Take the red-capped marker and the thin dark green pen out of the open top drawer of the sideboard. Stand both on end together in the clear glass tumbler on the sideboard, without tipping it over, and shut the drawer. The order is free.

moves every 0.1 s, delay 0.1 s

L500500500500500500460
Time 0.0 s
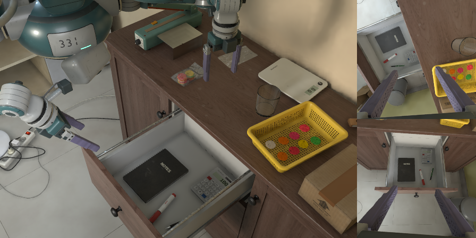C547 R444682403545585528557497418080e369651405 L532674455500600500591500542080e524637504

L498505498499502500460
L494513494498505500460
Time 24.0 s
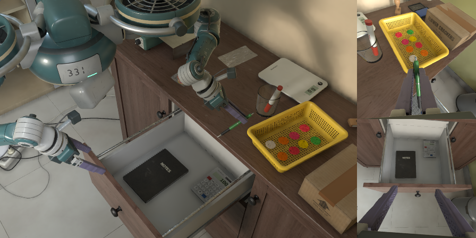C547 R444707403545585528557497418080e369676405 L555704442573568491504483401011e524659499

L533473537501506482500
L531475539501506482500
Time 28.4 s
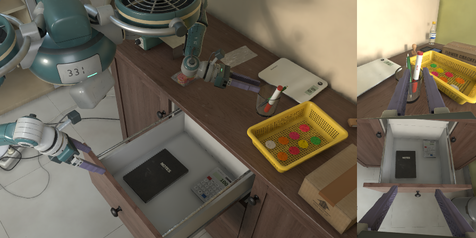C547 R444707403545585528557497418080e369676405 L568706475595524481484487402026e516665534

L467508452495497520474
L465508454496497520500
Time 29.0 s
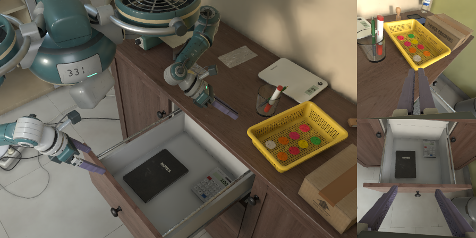C547 R444707403545585528557497418080e368676405 L544711444576562482499473404000e524660500

L460511457495498520500e494497461
L460509456494498519500e492497464
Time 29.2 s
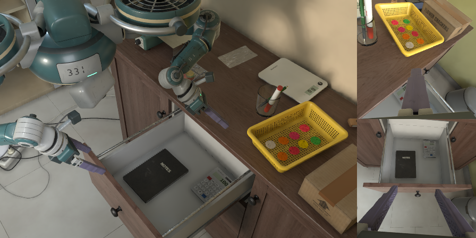C547 R444707403545585528557497418080e368676405 L537713437570569482504471405000e523660495

L460509456494499519500
L459510456493499520500
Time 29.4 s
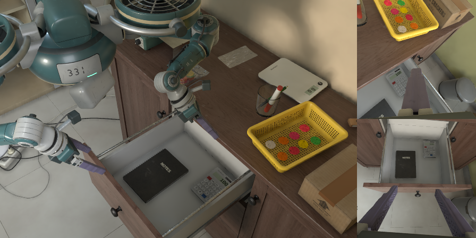C547 R444707403545585528557497418080e368676405 L529715428560578480510468406000e522659487

L459510456493499520500
L458511457493500519500
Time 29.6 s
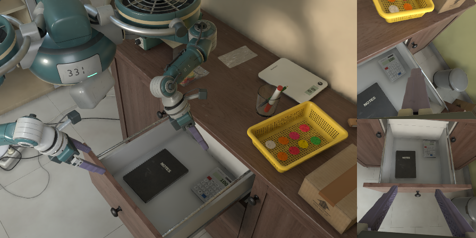C547 R444707403545585528557497418080e369676405 L520717419549584477516465407000e519660481

L457512458494500519500
L455513461494499519500
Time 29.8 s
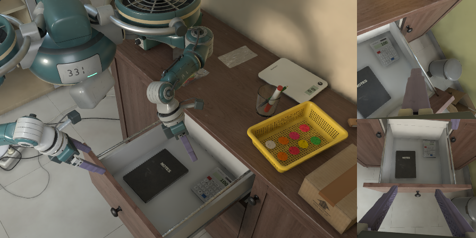C547 R444707403545585528557497418080e369676405 L511719410537589473521464409000e516661475

L453514464494497520500
L452516469495496519500e483511480
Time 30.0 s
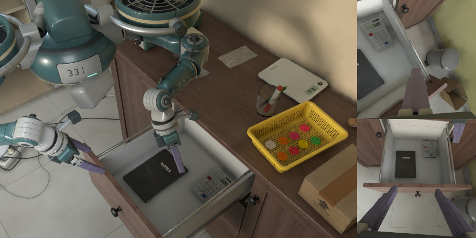C547 R444707403545585528557497418080e369676405 L499722400521593469529464411000e511665467

L451519472496495519500
L451522474496495519500
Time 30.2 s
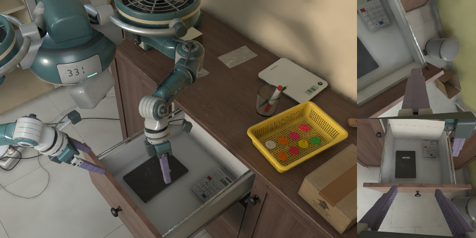C547 R444707403545585528557497418080e369676405 L492725395512594468535466413000e509666464

L451524475496494519500
L455528476497494516500
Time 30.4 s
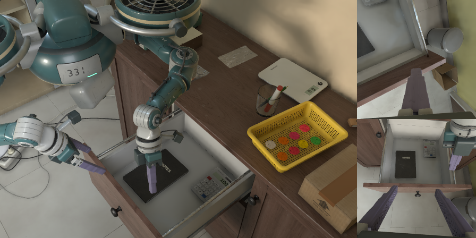C547 R444707403545585528557497418080e369676405 L481729390500594466543469415000e504670460

L458532476497496514500
L465537479498497508500
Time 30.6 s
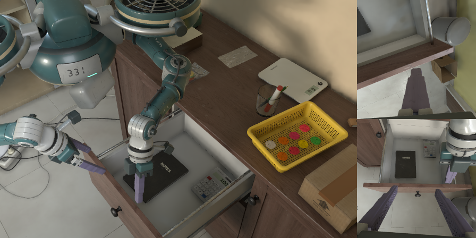C547 R444707403545585528557497418080e369676405 L471734385490593464550474418000e499674457

L475539484
L487534491499500500500
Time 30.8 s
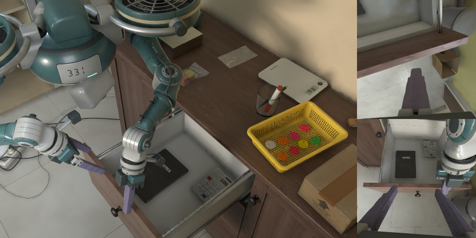C547 R444707403545585528557497418080e369676405 L463742380484591463554477419000e492679454

L498526498
L509516505
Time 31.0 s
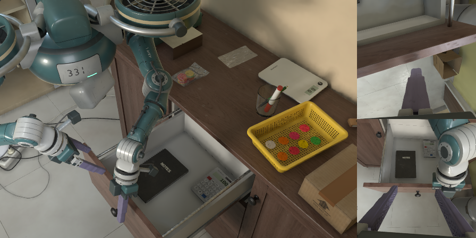C547 R444707403545585528557497418080e369676405 L459749378483591463554477419000e485682452

L515508511
L519503515501499498500
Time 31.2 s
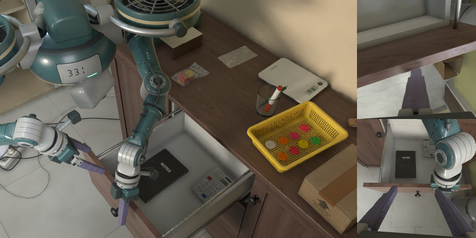C547 R444707403545585528557497418080e369676405 L460753379483591462554476419000e485684453

L521501517502498496500e521495509
L528501523503498493500
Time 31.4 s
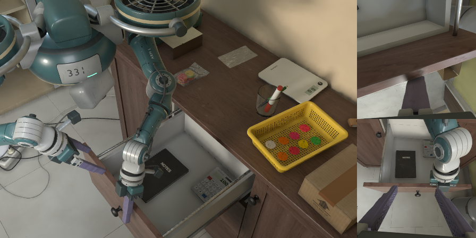C547 R444707403545585528557497418080e369676405 L463753381484591462554476420000e490685455

L533501527504498491500
L541501534506497489500
